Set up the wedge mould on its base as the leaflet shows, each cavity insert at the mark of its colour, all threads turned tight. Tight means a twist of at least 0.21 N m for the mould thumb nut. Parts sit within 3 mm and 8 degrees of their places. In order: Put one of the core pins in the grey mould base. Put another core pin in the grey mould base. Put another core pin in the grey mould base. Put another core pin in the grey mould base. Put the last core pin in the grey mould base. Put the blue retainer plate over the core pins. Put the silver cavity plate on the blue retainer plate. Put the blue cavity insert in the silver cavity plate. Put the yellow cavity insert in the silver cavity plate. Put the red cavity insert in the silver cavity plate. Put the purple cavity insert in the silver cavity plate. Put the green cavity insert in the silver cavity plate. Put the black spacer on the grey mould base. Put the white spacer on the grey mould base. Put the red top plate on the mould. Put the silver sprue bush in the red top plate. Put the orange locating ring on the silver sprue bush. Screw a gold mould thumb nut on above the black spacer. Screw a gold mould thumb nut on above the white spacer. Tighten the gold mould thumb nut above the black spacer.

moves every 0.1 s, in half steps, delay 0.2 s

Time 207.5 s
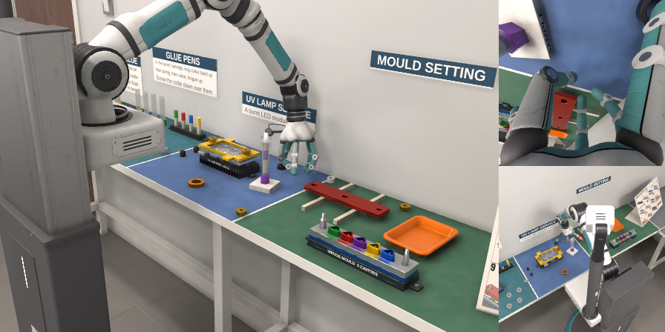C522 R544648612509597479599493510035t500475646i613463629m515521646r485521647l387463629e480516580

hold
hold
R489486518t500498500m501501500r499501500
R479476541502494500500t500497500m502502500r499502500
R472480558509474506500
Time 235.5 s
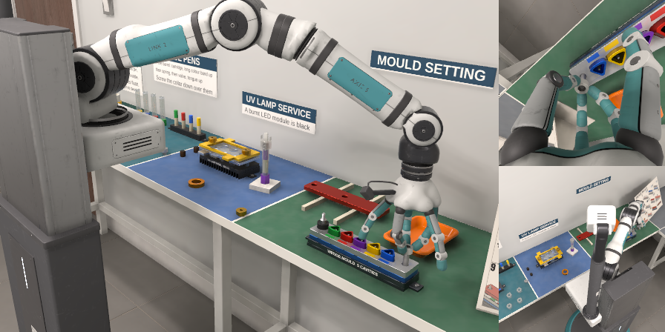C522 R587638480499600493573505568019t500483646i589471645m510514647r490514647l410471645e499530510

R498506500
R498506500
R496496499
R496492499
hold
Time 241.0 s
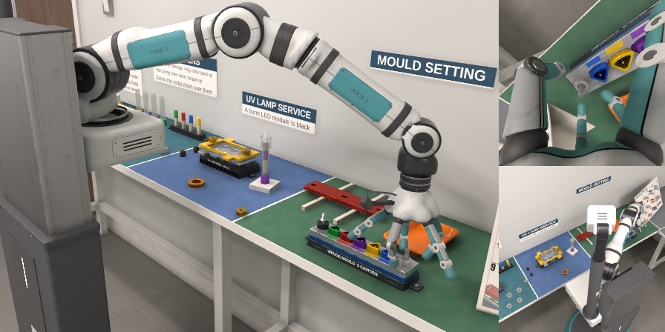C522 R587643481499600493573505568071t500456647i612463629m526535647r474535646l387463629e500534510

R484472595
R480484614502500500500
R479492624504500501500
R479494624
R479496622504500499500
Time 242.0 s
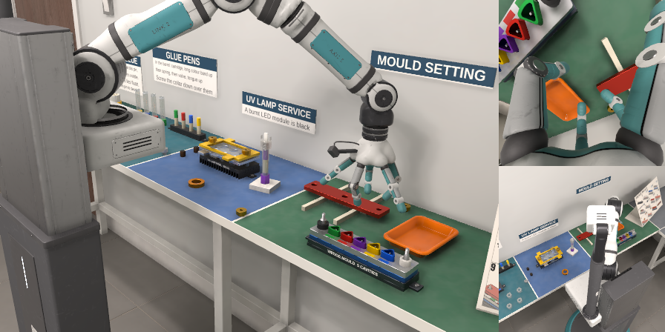C522 R578636542499600497573502568072t500456647i612463629m526535647r474535646l387463629e495514538

R480504618504498501500
R481514608504500501500
R487526577
R491532543
R495522515
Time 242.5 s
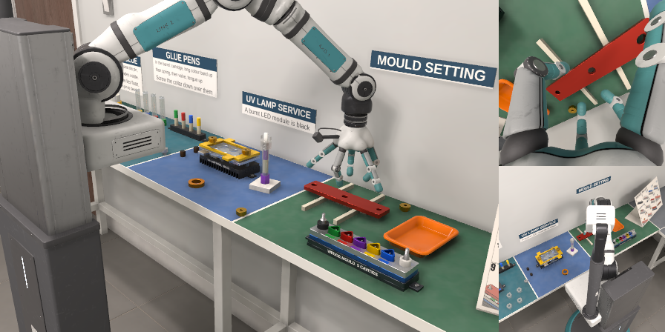C522 R573639572500600499572501569072t500456646i612463629m526535647r474535646l387463629e494516552

hold
R498498498
hold
R498498500
hold
R498508500
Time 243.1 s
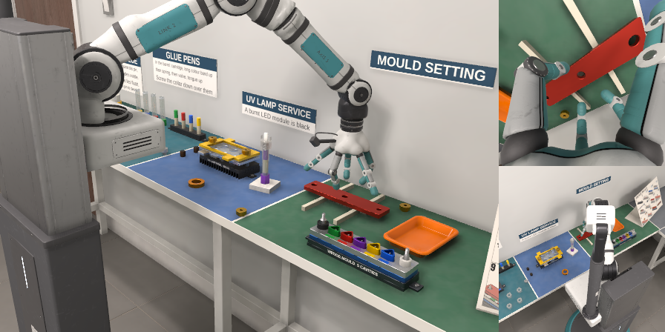C522 R573642574500600500572500569072t500456647i612463629m526535647r474535646l387463629e494518553

R498526500
R498538500
R498540500
R500534500
R498524500
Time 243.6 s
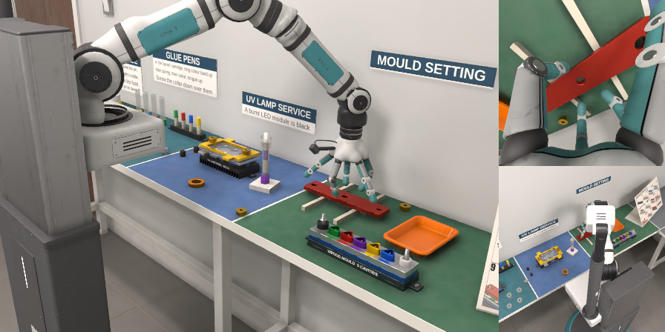C522 R573649574499600500572500569072t500456647i612463629m526535647r474535646l387463629e496521553

R498512500
hold
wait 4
R498496498
hold
hold
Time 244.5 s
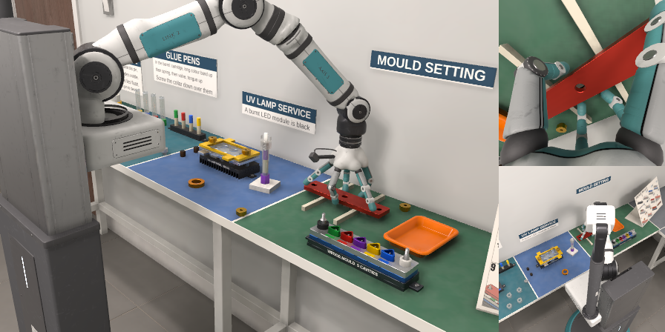C522 R573654574500600500572500569072t500456646i612463629m526535647r474535646l387463629e498525554

hold
Rt500503500m498497500r502498500
Rt500505500m497496500r503496500
Rm497496500
Rt500505500m497496500r503496500
Rt500505500m500499500r503496500
Rt500505500r500501500
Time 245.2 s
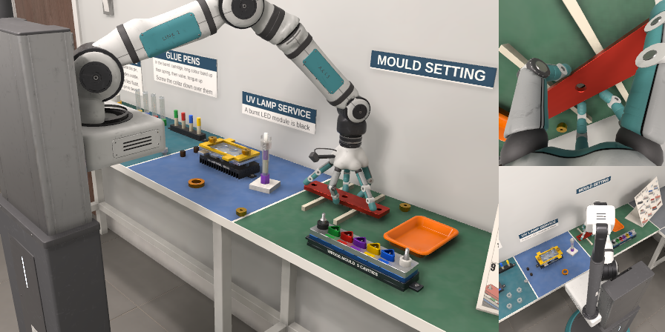C522 R573654574500600500572500569063t500461646i612463629m523532647r476532647l387463629e498525554

Rt500506498i499500501m496494498r503495498l501500501
Rt500518492i495502504m488484493r510485494l505502504
Rt500528485i494502505m483475487r516476488l506502505
Rt500531483i494502505m484474486r516475487l506502505
Rt500532483i494502505m487474487r513475487l506502505
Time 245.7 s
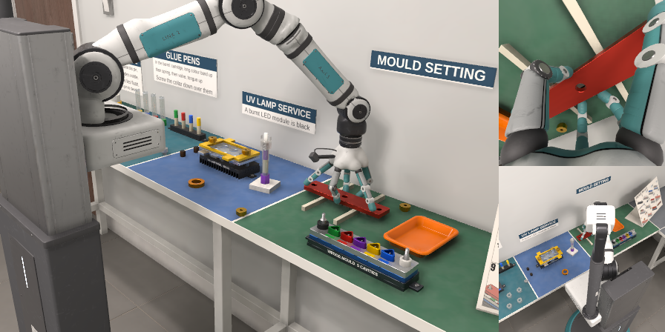C522 R573654574500600500572500569055t500464646i609465633m518530646r481531646l391465632e498525554

Ri494502505m489474488r510475489l506502505
Ri494502504l506502504
Ri494502504m491473488r509474489l506502504
Ri494502504m491473487r508474488l506502504
Ri494502504m491472487r508473488l506502504
hold
Ri509497492m492472487r507473488l491497492
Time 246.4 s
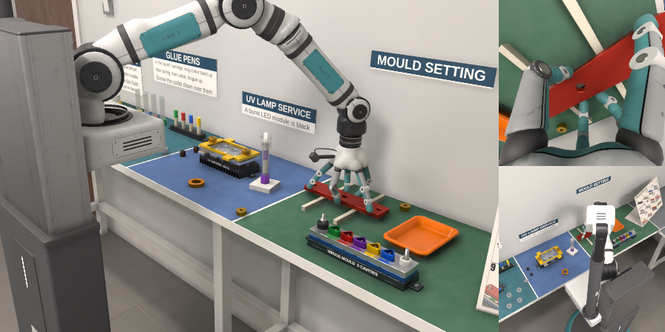C522 R573654574500600500572500569053t500465646i601467639m517530646r483530646l399467639e498525554

Ri514496489l486496489
Ri515496487l485496487
Ri508498492l492498492
Ri499500500l500500499
Ri501499499l499499499
hold
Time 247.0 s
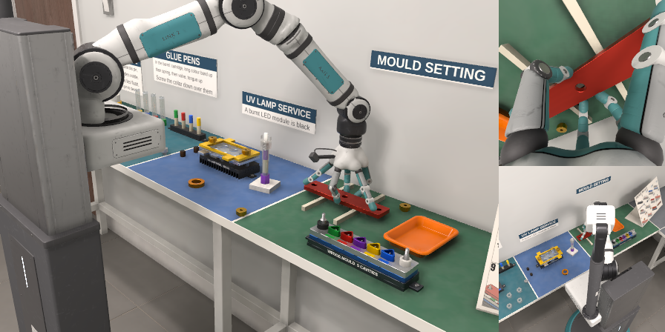C522 R573654574500600500572500569053t500464646i613463629m517530646r483530646l387463629e498525554

hold
hold
hold
R498482500
R498464498
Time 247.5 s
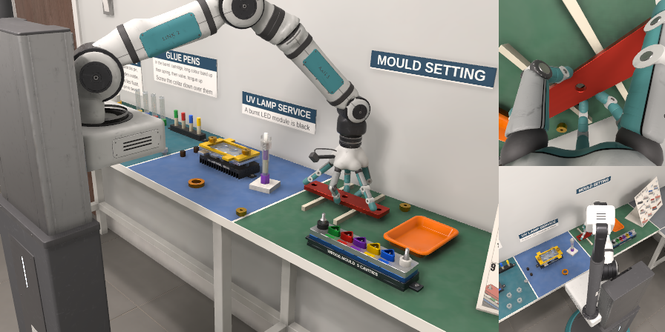C522 R573654574500600500572500569053t500464646i614462628m517530646r483530646l386462628e498525554

R498444498
R497430493
R498426477
R496434453
R494450428
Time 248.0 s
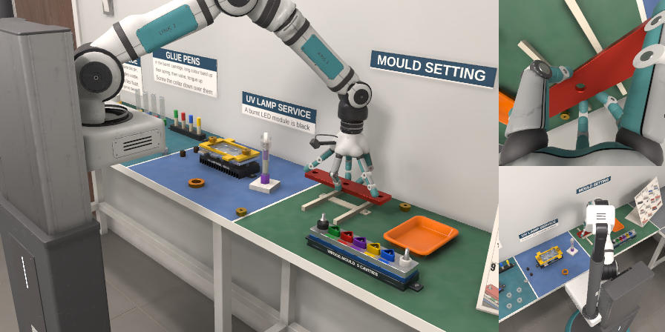C522 R573640572500600500572500569053t500464646i614462628m517530646r483530646l386462628e493516551

R493466412
R492480403
R493488401
R493492401
R493496401
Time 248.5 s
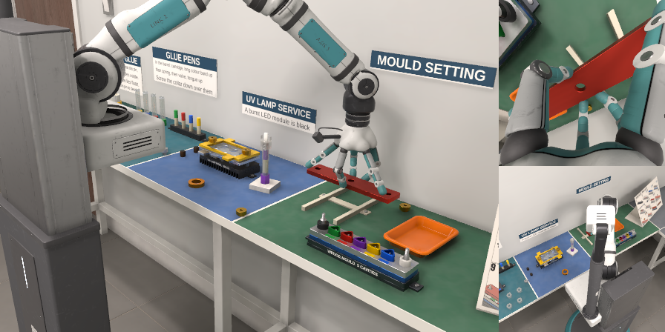C522 R571632551500600500572500569053t500464646i614462628m517530646r483530646l386462628e491509542

R493496401
R493494401
R493496401
R492498403
R491498411
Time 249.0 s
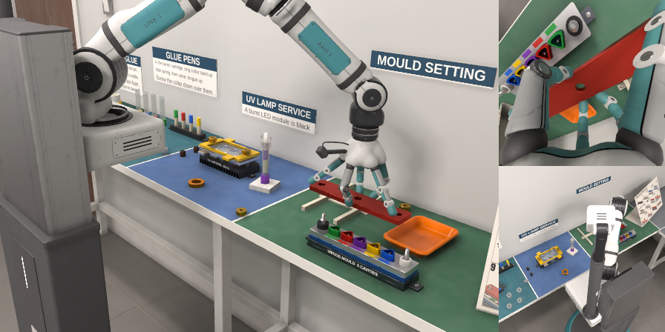C522 R570632520500600501572500569053t500464646i614462628m517530646r483530646l386462628e490507527

R493500422
R494506440
R495512461
R497506481
hold
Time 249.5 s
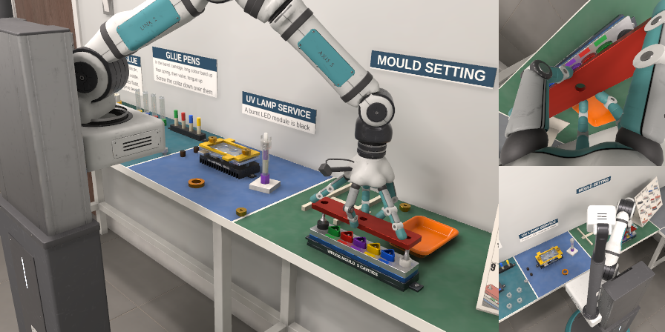C522 R569635501500600501572500569053t500464646i614462628m517530646r483529646l386462628e490509518

hold
hold
hold
R496496499
R496500499498500498500
R496502501
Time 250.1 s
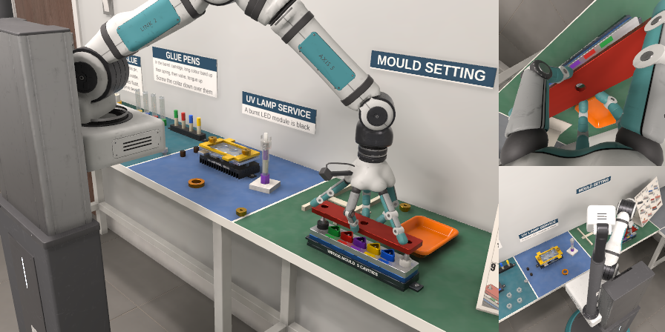C522 R569635501500600500572500569053t500464646i614462628m517530646r483529646l386462628e490510517

R498502502
R498504502
R498506500
R496506499
R496504499
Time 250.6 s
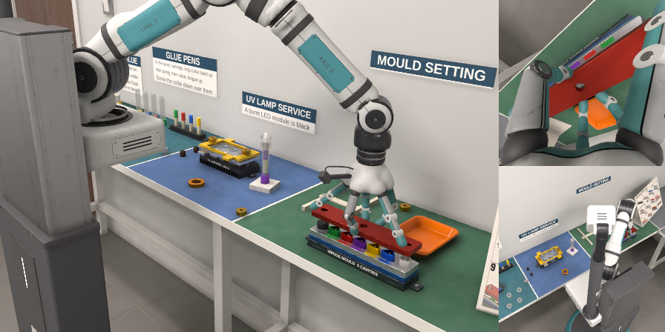C522 R569638501501600499572500569053t500464646i614462628m517530646r483529646l386462628e491511518

R498504500
R498504500
R498504502
R498504502
R498504500
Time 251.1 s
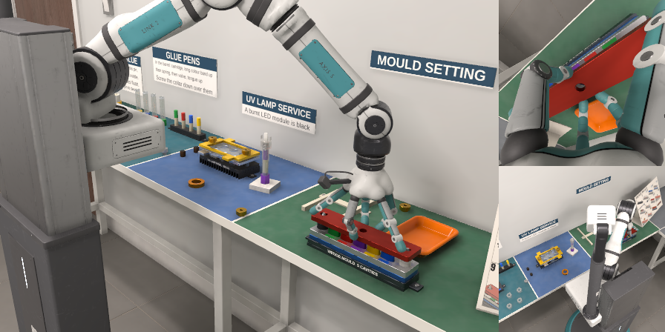C522 R569640501500600499572500569053t500464646i614462628m517530646r483529646l386462628e492512517

R498504500
R496506499
R498506500
R498504500
hold
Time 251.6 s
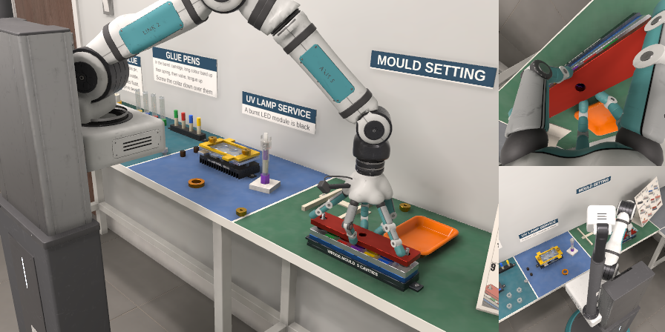C522 R569643501501600499572500569053t500464646i614462628m517529646r483529646l386462628e493513517

R498496500
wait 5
R496498499t500521492i499501501m495483494r505483494l501501501
Rt500504499i500500501m499497499r501497499l500500501
Rt500499500m501500500r499500500
Rr499500500
Rt500500499m501500500r499500500
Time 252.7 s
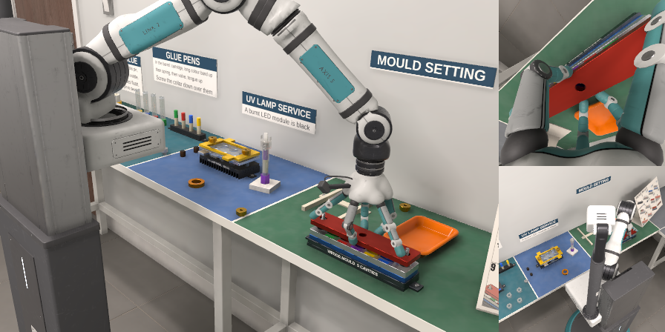C522 R569643501501600499572500569057t500462647i614463628m518531646r482531646l386462628e493513517

Rt500500499m501500500r499500500
Rt500497500m502503500r497503500
Rt500492500m507506500r493506500
R498498502m508506500r492506500
Rt500496500i500501500m506503500r494503500l500501500
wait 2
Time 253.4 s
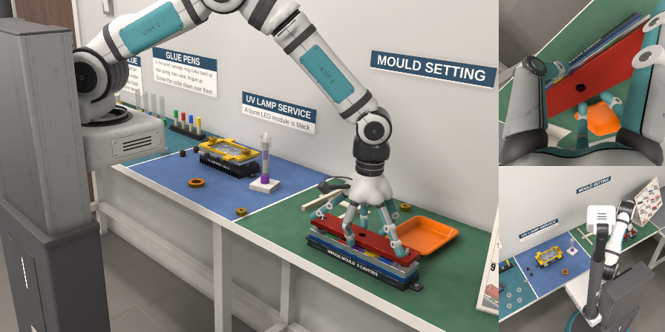C522 R569643501501600499572500569074t500454646i613463629m525537646r475537646l387463629e493514517

R498492500i502499498l498499498
R498484500
R496472499l497499497
R496462499i501500499l499500499
R498464500
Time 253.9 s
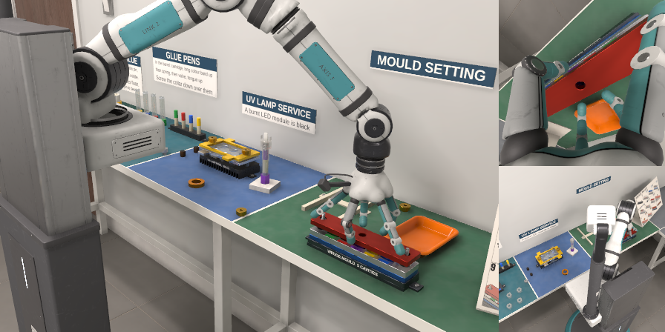C522 R569640501501600499572500569075t500454646i613463629m526537646r473537646l388463630e492512517

R498480500l499500499
Ri501499498l498499498
hold
Ri503499497
Rt500499501i503499497m501501501r499501501l500500499
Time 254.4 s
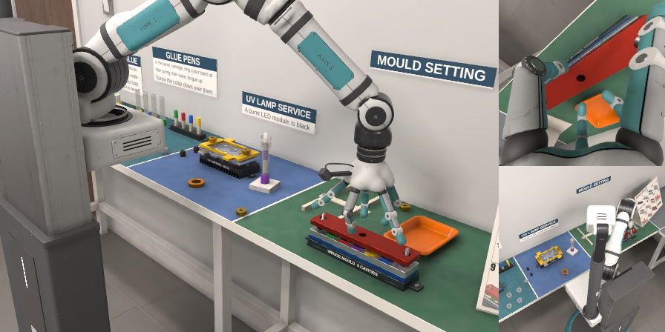C522 R569635501501600499572500569075t500454646i610464632m526537646r473537646l388464630e490509518

Rt500490503i498501501m506508503r494508503l506502505
Rt500478504i488504509m515521504r485520504l515505511
Rt500465501i480507513m522530501r478530501l521507513
Rt500468498i481506510m520528497r480528497l518506510
Rm513517496l512504505
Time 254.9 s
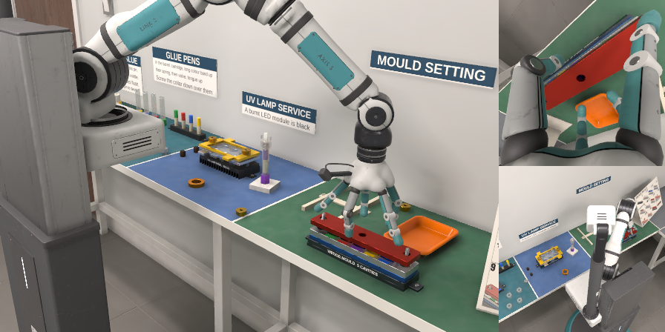C522 R569635501501600499572500569121t500432650i598468641m540556651r460555651l403468642e490509518

Rt500489497
hold
hold
Rt500500499
R491496507t500507500i497501500m498498500r502497500l503501500
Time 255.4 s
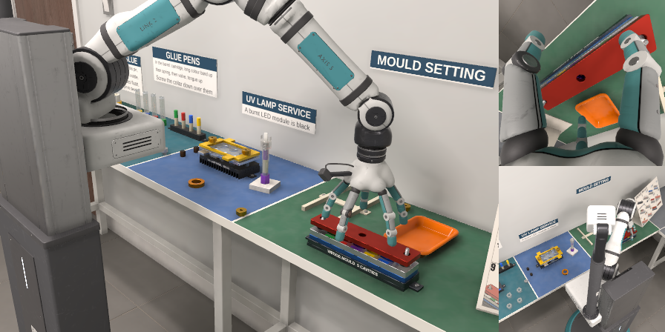C522 R569635501501600499572500569158t500409646i586472646m553572647r448573647l415472647e490509518

R477496518t500510500i493502500m496495500r504494500l506502500
R460496534t500511501i491503500m495493500r505492500l509503500
R443498547t500510500i490503500m494492500r506492500l509503500
R431498557t500507500i490503500m494492500r506492500l510503500
R424498562t500505500i490503500m494492500r506492500l510503500
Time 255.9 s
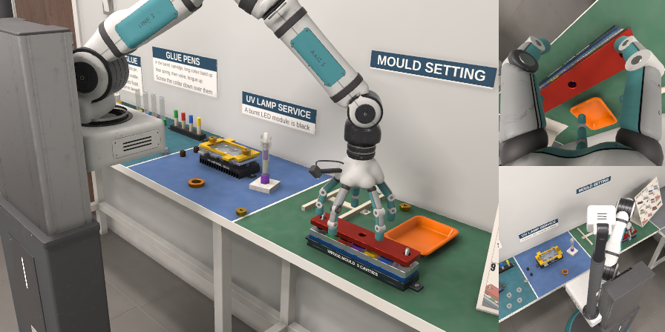C522 R561635507501600499572500569142t500422647i576475647m547565647r453564647l424475647e486504521

R422498564t500504500i490504500m494492500r506491500l510503500
R422498564t500505500i489504500m494492500r506491500l510503500
R422498566t500506500i489504500m494492500r507491500l510503500
R422498566t500507500i489503500m494492500r507491500l510504500
R422498566t500508500i489503500m494491500r507491500l510504500
